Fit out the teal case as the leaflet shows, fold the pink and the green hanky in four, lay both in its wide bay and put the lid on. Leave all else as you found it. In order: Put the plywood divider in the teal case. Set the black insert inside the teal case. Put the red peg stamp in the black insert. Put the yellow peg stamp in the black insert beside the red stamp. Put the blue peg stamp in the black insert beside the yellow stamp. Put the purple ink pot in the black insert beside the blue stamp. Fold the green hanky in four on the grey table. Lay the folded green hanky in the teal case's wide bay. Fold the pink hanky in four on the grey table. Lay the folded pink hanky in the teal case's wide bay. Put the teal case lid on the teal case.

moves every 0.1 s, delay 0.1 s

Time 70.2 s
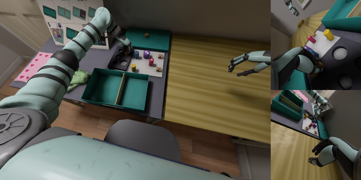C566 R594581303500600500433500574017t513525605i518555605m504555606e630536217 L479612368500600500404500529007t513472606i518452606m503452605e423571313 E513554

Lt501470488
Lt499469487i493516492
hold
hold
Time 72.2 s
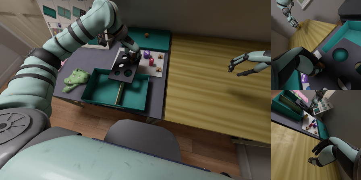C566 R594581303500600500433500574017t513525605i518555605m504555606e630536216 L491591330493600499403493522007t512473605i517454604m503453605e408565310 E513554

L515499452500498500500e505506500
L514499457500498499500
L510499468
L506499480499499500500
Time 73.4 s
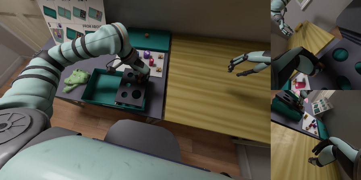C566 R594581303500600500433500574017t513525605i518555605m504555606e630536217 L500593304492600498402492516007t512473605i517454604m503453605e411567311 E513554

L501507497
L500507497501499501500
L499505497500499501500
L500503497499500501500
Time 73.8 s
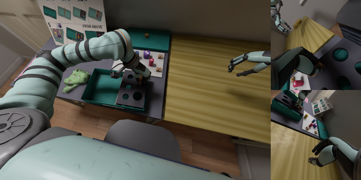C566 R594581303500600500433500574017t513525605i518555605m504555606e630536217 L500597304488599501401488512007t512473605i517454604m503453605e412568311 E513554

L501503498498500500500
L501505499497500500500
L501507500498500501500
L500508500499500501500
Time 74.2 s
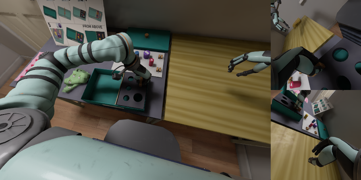C566 R594581303500600500433500574017t513525605i518555605m504555606e630536217 L501600303488599498401488512007t511473605i517454604m503452605e413570311 E513554

L499511500499500500500
L498515500
L498514500500500498500
L498512500500500496500
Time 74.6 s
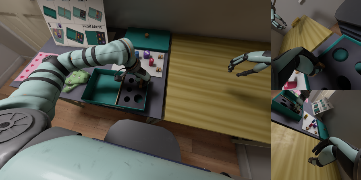C566 R594581303500600500433500574017t513525605i518555605m504555606e630536217 L501606304487599496402488512007t511473605i517454604m503452605e413574309 E513554

L497508500499500493500
L496504500498500491500e487519484
L497504499498500491500i500508498e488519483
L498503499498500491500i500512496e489515484
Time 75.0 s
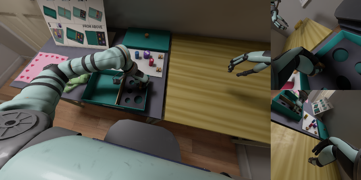C566 R594581303500600500433500574017t513525605i518555605m504555606e630536217 L501610304497600495401498513007t512473605i517454604m503453605e408581303 E513554

L498502499498500490500i499514494
L498503499498500490500t503470485i498517492m501513494
L499503499499500490500
L499502499499500491500
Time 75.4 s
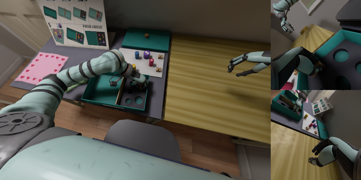C566 R594581303500600500433500574017t513525605i518555605m504555606e630536217 L501612304512599492402513512007t512470604i518451606m504450606e404588296 E513554

L499502499498500493500
L499501499499500495500
L499500499500500497500
hold
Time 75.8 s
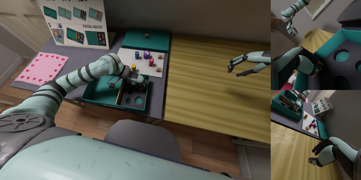C566 R594581303500600500433500574017t513525605i518555605m504555606e630536217 L501613304523597490404524512007t512470604i517451606m505450606e401591291 E513554

hold
Rt500497500i500502500m500502500 L500501499t502478490i499514494m500511495
Rt500492500i500508500m500508500 Lt500492498i500505499m500504499
Rt500489500i500511500m500510500 Lt500501500i500499500m500499500
Lt500501500
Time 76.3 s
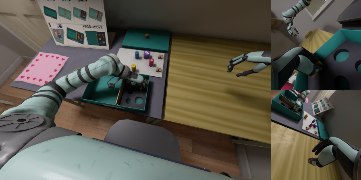C566 R594581303500600500433500574023t513522605i518557605m504557606e630536217 L501613304524597490404525512007t512470604i517450606m506449607e401592291 E513554

Lt500502500i500498500m500498500
Lt500502500i500498500m500498500
Lt500505500i500494499m500495499
Lt501506500i500496499m499496499
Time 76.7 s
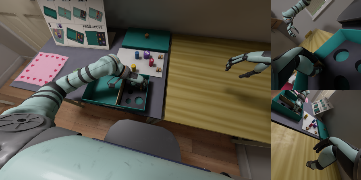C566 R594581303500600500433500574039t513514605i518566605m504565606e630536217 L501614304524597490404525512012t512472604i517448606m505447607e401592290 E513554

hold
Lt501502501m499498500
Lm499499499
L499498500t500499500m499499499
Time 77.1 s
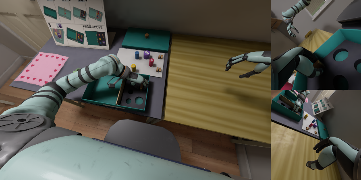C566 R594581303500600500433500574039t513513605i518566605m504565606e630536217 L501614304524597490404525512021t513478604i517444605m504445606e401592290 E513554

L498497500i501501500m498499500
L498494499m499499500
L497488499
L496479500m501501500
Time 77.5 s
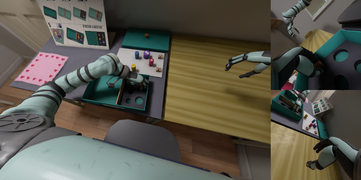C566 R594581303500600500433500574039t513513605i518566605m504565606e630536217 L500612304524597490404525512020t513477604i518445605m503444605e400591291 E513554

R498499500 L496471501
R492500503500499500500 L494466505500497500500
R484501507500496500500 L490465511500494501500
R473504515500493500500 L484471519500490502500
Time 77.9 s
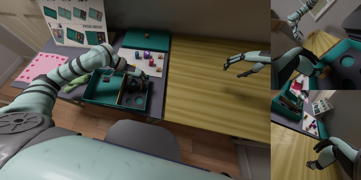C566 R592582305500600500432500573039t513513605i518566605m504565606e630538219 L498600306524597491403525509020t513477604i518445605m504445605e398584295 E513554

R462506521500491500500 L479477527501487503500e486480501
R455507525500489500500 L476484532501484503500
R452507526500488500500 L474490533501483504500
R452507526501488500500 L473492531501483504500
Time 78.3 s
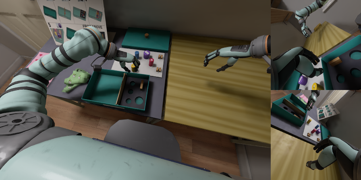C566 R575585314500600499421500562039t513513605i518566605m504565606e629550235 L489591319521598496403520488020t513477604i518445605m504445605e392574296 E513554

R452507525501489500500 L473492528500482504500
R452507525501489500500 L472492524500482504500
R453508526501488501500 L471492520500483504500
R453508526500488501500 L470492516500483504500
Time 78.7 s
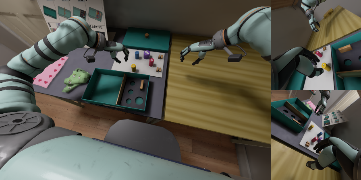C566 R554589326500600500411501547039t513513605i518566605m504565606e619559257 L476588331515599501408514463020t513477604i518445605m504445605e385566292 E513554

R454508526501489500500 L470492513500483504500
R454508526501489500500 L470491509500483504500e486482487
R455508526501489501500 L469491505499482504500e487481486
R457510524501489501500 L468492502498482504500
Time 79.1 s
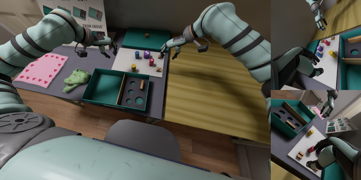C566 R533593338501600499405501530039t513513605i518566605m504565606e602563275 L463585336508600503421509440020t513477604i518445605m504445605e378556286 E513554

R462512521501491500500 L468492501498483504500
R474512515501494501500 L469492499498484504500
R486510508501496501500 L471493498498485504500
R495505503 L479494498499489503500
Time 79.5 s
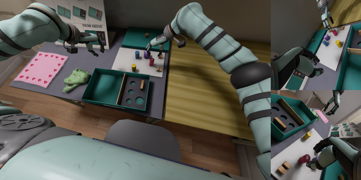C566 R519598346500600499402501517039t513513605i518566605m504565606e584564285 L449582337502600501438502421020t513477604i518445605m504445605e373544277 E513554

L487495499499493502500
L494497499
hold
hold
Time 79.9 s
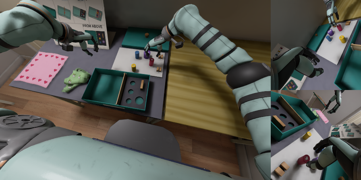C566 R518599347500600500401500517039t513513605i518566605m504565606e582565286 L443581337500600500446500416020t513477604i518445605m504445605e371536273 E513554

hold
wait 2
R502498499 L501498497
hold
L501498498
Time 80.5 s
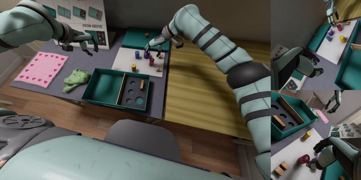C566 R518599347500600500401500517039t513513605i518566605m504565606e582565286 L444581337500600500446500416020t513477604i518445605m504445605e371536273 E513554

R501498498
hold
R501499499
R501503499
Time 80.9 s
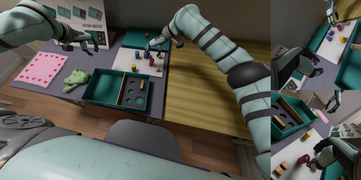C566 R518599347500600500401500517039t513513605i518566605m504565606e582565286 L444581337500600500446500416020t513477604i518445605m504445605e371536273 E513554

R500508498
R500513498
R501517498
R501516499
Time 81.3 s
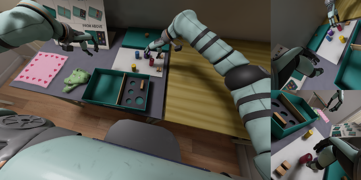C566 R518604347500600500401500517039t513513605i518566605m504565606e582567286 L444581337500600500446500416020t513477604i518445605m504445605e371536273 E513554

R501513499
R501509498
R500505498
hold
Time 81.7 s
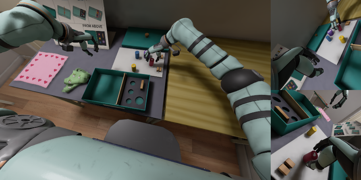C566 R518610347500600500401500517039t513513605i518566605m504565606e581571285 L444581337500600500446500416020t513477604i518445605m504445605e371536273 E513554

R501499499
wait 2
Rt500504500i500497500m500497500
Rt500507500i500495500m500494500
Ri500495500
Rt500505500i500495500m500494500
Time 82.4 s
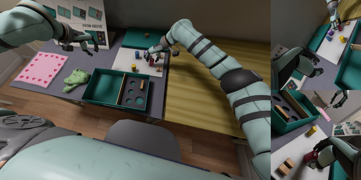C566 R518610347500600500401500517034t513516605i518564605m504563606e581571284 L444581337500600500446500416020t513477604i518445605m504445605e371536273 E513554

Rt500504500i500495500m500494500
Rt500504500i500495500m500494500
Rt500499500i500495500m500499500
Rt500502499i500499500m500498499
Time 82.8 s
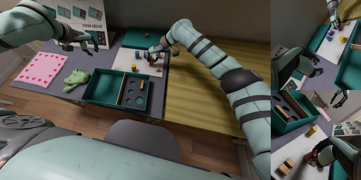C566 R518610347500600500401500517024t513521605i518558605m504556606e581571284 L444581337500600500446500416020t513477604i518445605m504445605e371536273 E513554

Rt501511497i500495498m500496498
Rt502520494i499491497m500493497
Rt502524492i499486496m500492497
R500494498i499487496m500491497
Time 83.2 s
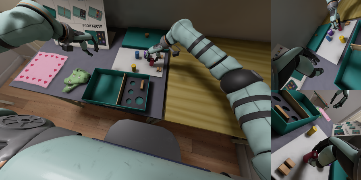C566 R518610347500600500401500517021t513522604i518556605m503555605e581571284 L444581337500600500446500416020t513477604i518445605m504445605e371536273 E513554

R500488498i499486496
R501480499t501515496i500491497m501493498
R501474499
R498471496t500515496
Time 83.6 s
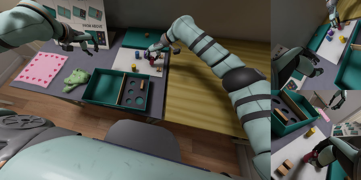C566 R518606347500600500401500517020t513523604i518556605m503555606e582569285 L444581337500600500446500416020t513477604i518445605m504445605e371536273 E513554

R494470491
R487476483
R479484474t501517495
R474491467t501520494i499490497m500493497
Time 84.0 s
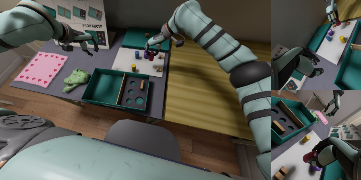C566 R515594343500600500401500517021t513522604i518556605m504555606e583563286 L444581337500600500446500416020t513477604i518445605m504445605e371536273 E513554

R470496463500501500500t502522493i499488497m500492497
R468498462t502523492i499487496m500491496
R469499461t502522492
R470501463
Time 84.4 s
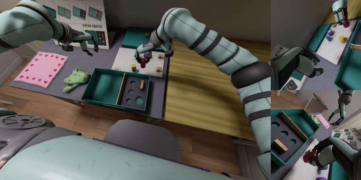C566 R502592328501600501402501518020t513523604i518556605m503555606e584563286 L444581337500600500446500416020t513477604i518445605m504445605e371536273 E513554

R473505467
R480512475
R487517483
R494521491t501518494i499489496m501492497
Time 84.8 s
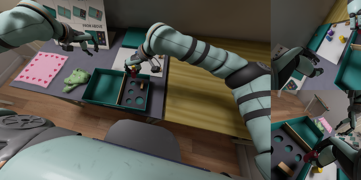C566 R490596315501600500402501518020t513523604i518556605m503555605e580566287 L444581337500600500446500416020t513477604i518445605m504445605e372536273 E513554

R499521497500501501500t501515496i499491498m501493498
R501516498
R501510498500500500500e498511496
Ri499491497
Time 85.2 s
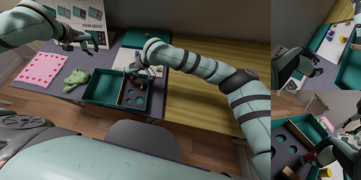C566 R489605312500600500402500519021t513522604i518556605m503556606e579572285 L444581337500600500446500416020t513477604i518445605m504445605e371536273 E513554

hold
hold
R501500499
R501502499501500501500
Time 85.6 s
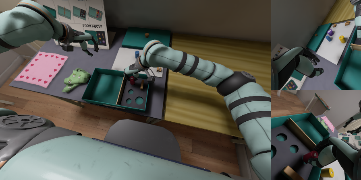C566 R489606312500600500402500519021t513522605i518556605m503555606e579574284 L444581337500600500446500416020t513477604i518445605m504445605e372536273 E513554

R501504499
R501505499501500501500
R501507499
R501508499
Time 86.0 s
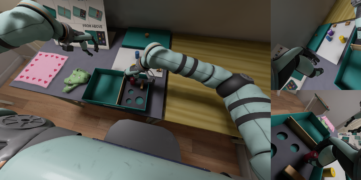C566 R489608313499600501402499519021t513522605i518556605m503555606e579576283 L444581337500600500446500416020t513477604i518445605m504445605e371536273 E513554

R501506499
R501503499
R501501499
hold
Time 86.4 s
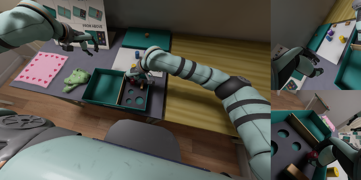C566 R489612313499600501402499519021t513522605i518556605m503555606e579578282 L444581337500600500446500416020t513477604i518445605m504445605e371536273 E513554

Rt501518494i499490497m500493497
Rt501520493i499488496m500492496
Rt501516495i500491497m500494497
Rt500505499i500497499m501498499
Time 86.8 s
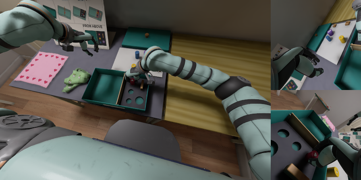C566 R489612313499600501402499518020t513523604i517556605m503555605e579578282 L444581337500600500446500416020t513477604i518445605m504445605e372536273 E513554

Rt500499500i500501500m501500500
Rt500498500i500501500m500501500
Rt500498500i500502500m500502500
Rt500498500i500502500m500503500
Rt500495500i500505500m500507500
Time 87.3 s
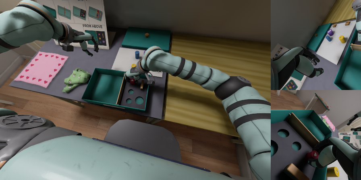C566 R489612313499600501402499519025t513520604i518558605m503557605e579578282 L444581337500600500446500416020t513477604i518445605m504445605e372536273 E513554

Rt500496500m500505500
Ri500502500m500503500
Rt500499500
Rm500499500
R500495499
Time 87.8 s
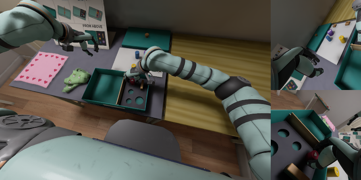C566 R489612313499600501402499519034t513516604i518562605m503563605e579578282 L444581337500600500446500416020t513477604i518445605m504445605e371536273 E513554

R500490499
R501482500
R501475502
R501472508
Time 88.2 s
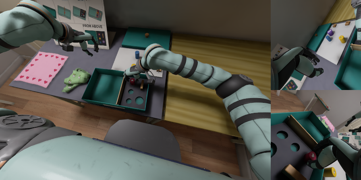C566 R489608313499600501402499519033t513516604i518562605m503562605e580575283 L444581337500600500446500416020t513477604i518445605m504445605e371536273 E513554

R502472516
R503479528499499500500
R503487536
R503496537500499499500
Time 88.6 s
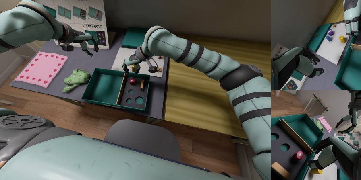C566 R489597321499600500402499518033t513516604i518562605m503562605e577567287 L444581337500600500446500416020t513477604i518445605m504445605e371536273 E513554

R503503534
R503506524
R502506513
R502503505
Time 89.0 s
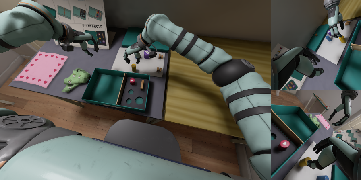C566 R490598335500600499401500517033t513516604i518562605m503562605e571565289 L444581337500600500446500416020t513477604i518445605m504445605e372536273 E513554

hold
R501499499500500500500
hold
hold
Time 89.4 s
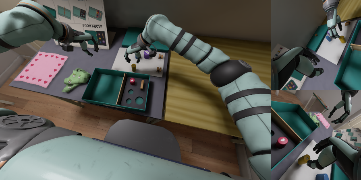C566 R491599337500600500401500517033t513516604i518562605m503562605e570566290 L444581337500600500446500416020t513477604i518445605m504445605e371536273 E513554

R501503499t500497500i500503500m500503500
R501508499i500504500m500504500
R500513499
R500516499
